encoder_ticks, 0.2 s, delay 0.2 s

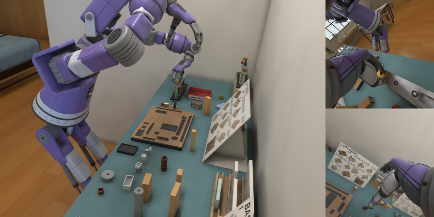R joints 139 20 -61 95 79 -115 69, 462 -26 1304, 0 0 -100, 100 0 0, 96, tips 15 -12 123, 21 106 124, 4 106 125, -13 107 122. L joints 112 77 -101 66 120 -104 -138, 353 502 927, 0 0 -100, 58 82 -1, 23, tips 14 -27 124, 24 -66 126, 6 -64 126, -10 -43 56. Torso joints 434. Base. Camera 642 -1011 1552, -21 86 -47, 96 27 6
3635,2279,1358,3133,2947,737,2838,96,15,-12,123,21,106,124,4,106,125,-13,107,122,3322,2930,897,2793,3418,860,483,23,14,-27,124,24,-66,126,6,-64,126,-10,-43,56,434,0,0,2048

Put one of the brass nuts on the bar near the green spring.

3635,2279,1358,3133,2947,737,2838,96,15,-12,123,21,106,124,4,106,125,-13,107,122,3319,2937,900,2793,3424,870,502,26,15,-25,125,25,-68,126,6,-66,126,-10,-43,56,434,0,0,2048
